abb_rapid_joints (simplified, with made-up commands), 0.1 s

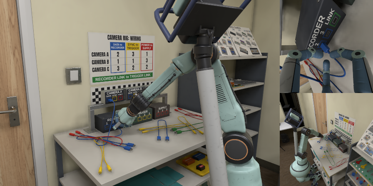R joints -27 5 119 -101 19 -62, 535 193 899, 75 8 -65, -66 6 -75, 18, tips 0 -17 133, 15 9 132, -15 9 133. Torso joints 91. Base. Camera -403 773 1296, 77 -61 -20, -62 -79 0
MoveAbsJ [-27.0,4.9,118.7,-101.0,19.2,-62.1], v10, fine, tool0;
g_MoveTo 18.3;
Set_thumb [0.0,-16.7,132.6];
Set_index [15.2,8.7,132.4];
Set_middle [-14.9,8.8,132.7];
Set_torso [90.9];
Set_base [0.0,0.0,0.0];

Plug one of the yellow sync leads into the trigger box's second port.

MoveAbsJ [-27.3,3.8,118.6,-96.8,19.3,-66.2], v200, fine, tool0;
g_MoveTo 19.0;
Set_thumb [0.0,-16.4,131.8];
Set_index [15.4,8.9,132.3];
Set_middle [-14.6,8.9,132.9];
Set_base [0.1,0.0,0.0];
